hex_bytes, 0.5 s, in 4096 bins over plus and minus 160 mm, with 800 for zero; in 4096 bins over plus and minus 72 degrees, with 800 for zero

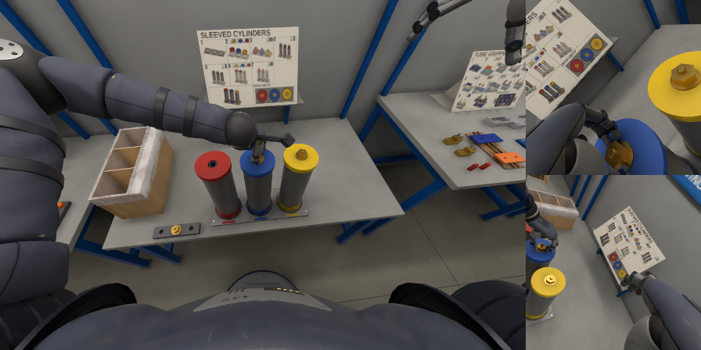R 359 137 379, 0 100 -1, -70 0 71, 96, tips 15 -32 111, 21 124 112, 4 125 112, -12 126 109, -30 121 88. L -15 435 381, 0 100 1, -18 1 -98, 32, tips 15 -23 124, 24 -71 125, 6 -70 125, -10 -40 66, -21 -39 60. Base. Head 0 55. Camera 1505, 0 82 57, 100 0 0

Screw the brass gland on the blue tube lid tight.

80080080080080080000080080080080080080080080080080080080080080080080381780D7F4800C2FDE68117297C37F28597F27FF8677DC8008007DD8088017E3800800800800800
